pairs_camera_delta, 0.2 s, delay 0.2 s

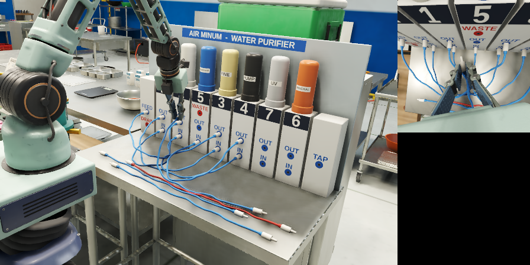R -77 -68 1238, 9 71 70, 95 16 -28, 13. Base. Camera 563, 5 -93 -36

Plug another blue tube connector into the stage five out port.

position x=+29 y=+9 z=+9 rotation rx=-1.1 ry=+15.3 rz=+5.5 grip=-13
